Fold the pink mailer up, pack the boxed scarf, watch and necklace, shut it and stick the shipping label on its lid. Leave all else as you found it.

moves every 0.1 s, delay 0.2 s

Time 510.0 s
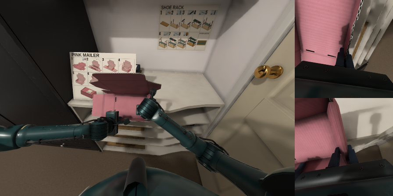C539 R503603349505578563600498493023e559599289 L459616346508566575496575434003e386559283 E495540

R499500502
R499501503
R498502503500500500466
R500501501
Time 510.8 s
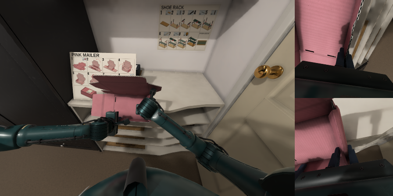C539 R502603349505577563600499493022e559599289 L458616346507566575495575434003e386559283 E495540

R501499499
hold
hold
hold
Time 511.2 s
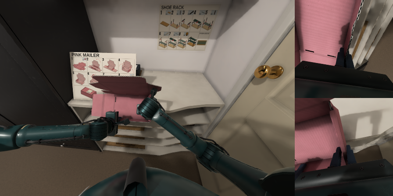C539 R503603349505578563600499493017e559599289 L458616346508566575495575434003e386559283 E495540

hold
hold
hold
hold
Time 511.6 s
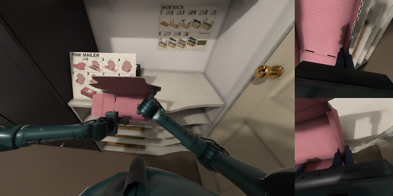C539 R504603349506578563600499492009e559599289 L458616346508566575495575434003e386559282 E495540

hold
R499502503499499501506
R499506507
R501508509
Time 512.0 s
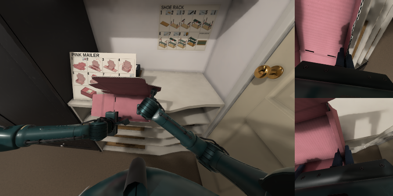C539 R504603349507578563600498492009e559599289 L458616346507566575495575434003e386559282 E495540

R501511512500500500506
R501511511
hold
hold
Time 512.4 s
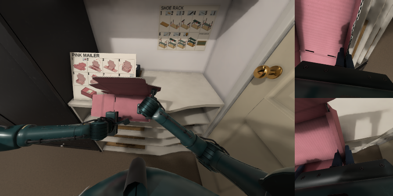C539 R504604351506578562600499493010e559599290 L458616346507566575495575434003e386559283 E495540

hold
hold
hold
hold
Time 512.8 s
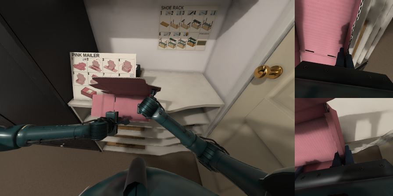C539 R504605352506578562600498492009e560599290 L458616346507566575495575434003e386559283 E495540

R500503503
R500501501
hold
R499501501
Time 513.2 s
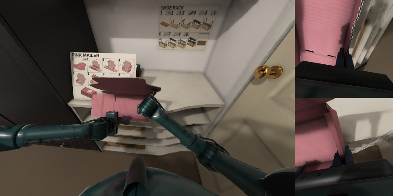C539 R504605352506578562600498492009e560599289 L458616346507566574495575434003e386559283 E495540

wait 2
R498501501 L498501501
R494501501 L495501500 B500497498
R489501500 L490501499499499501500 B500495495
R486501500500498501500 L487502498 B500492493
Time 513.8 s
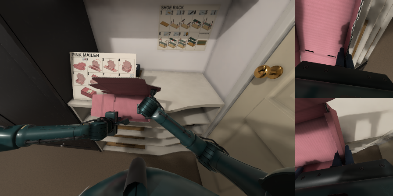C539 R503605352506578562600498492009e559599289 L457616346507566574495575434003e386559283 E495540

R482501500500497500500 L483502497500498501500 B500490491
R478501500499497500500 L480502497499498501500 B500489489
R476501500499497501500 L477501496499497501500 B499487487
R473501500500497501500e484495505 L475502496 B499486486
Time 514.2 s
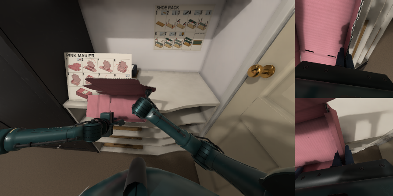C539 R496605351505578563600498495009e554598290 L451616344505566575497575434003e381558278 E495540

R473501499500497501500 L474502495500497501500 B500485486
R473501499499496501500 L474502494499497501500 B500485486
R473501499499496501500 L474502495499497501500e489490484 B499485486
R474501499 L475502495499497501500 B499486486
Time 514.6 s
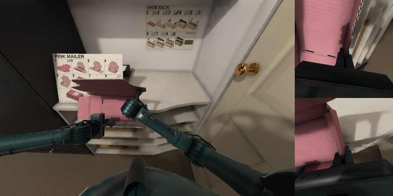C539 R485605351502578563600498498009e546596292 L440616342502566575499575434003e375555270 E495540

R476501499499497501500 L477502495499497501500 B499487487
R479501499499497501500 L480502496 B500488489
R483501499 L483502497499498501500 B500490491
R487502499500498500500 L487502498 B500493493
